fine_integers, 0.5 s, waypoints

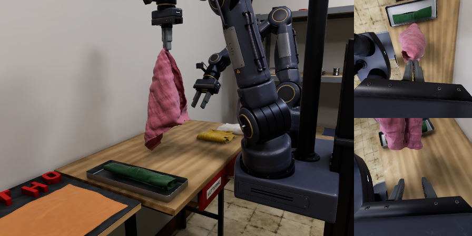R 407 -74 1003, 12 63 -77, 97 -23 -3, 41. L 426 122 1246, 2 1 -100, 97 -24 2, 2. Base. Camera -111 920 1219, 52 -82 -24, -85 -53 -3
40698,-7368,100320,-20409,-16002,-7108,4147,42616,12226,124609,24726,19291,294,245,0,0,0

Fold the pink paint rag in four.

39126,-6057,100828,-20190,-15323,-7645,4147,42461,12327,124655,22016,22471,-7,315,1,-14,1
